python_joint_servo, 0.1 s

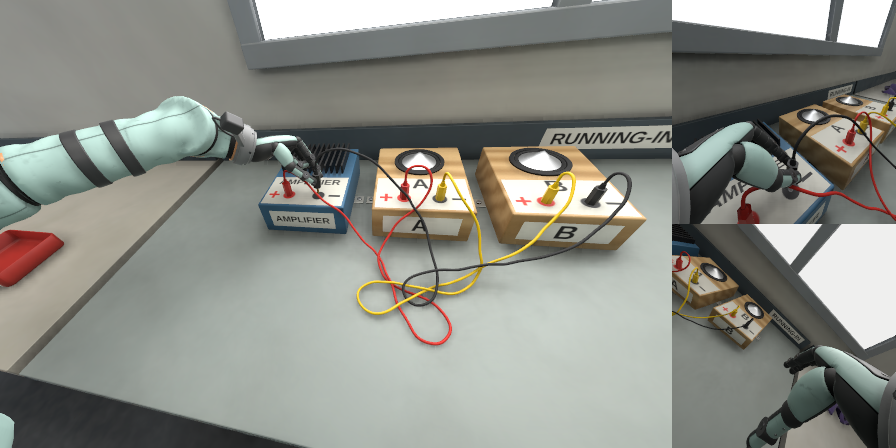R joints 22 107 48 111 145 -121 79, 430 -360 260, 0 0 -100, 100 0 0, 81, tips 13 -10 103, 18 89 104, 3 90 105. L joints 103 92 -80 101 142 -42 35, 605 223 112, -10 -70 -71, -99 14 0, 3, tips 13 -28 105, 13 -49 106, 6 -38 53. Torso joints 101. Base. Head 20 25. Camera 256 31 359, 66 31 -69, 32 -94 -11
right.servo_j([0.377, 1.869, 0.839, 1.933, 2.525, -2.113, 1.371])
right.gripper.move(0.081)
right.move_thumb(0.013, -0.010, 0.103)
right.move_index(0.018, 0.089, 0.104)
right.move_middle(0.003, 0.090, 0.105)
left.servo_j([1.802, 1.609, -1.390, 1.764, 2.476, -0.733, 0.617])
left.gripper.move(0.003)
left.move_thumb(0.013, -0.028, 0.105)
left.move_index(0.013, -0.049, 0.106)
left.move_middle(0.006, -0.038, 0.053)
torso.move(0.101)
base.move(0.000, 0.000, 0.000)
head.move(0.348, 0.439)

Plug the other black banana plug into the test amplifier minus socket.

left.servo_j([1.796, 1.608, -1.391, 1.769, 2.471, -0.723, 0.614])
left.gripper.move(0.000)
left.move_thumb(0.013, -0.039, 0.103)
left.move_index(0.015, -0.038, 0.103)
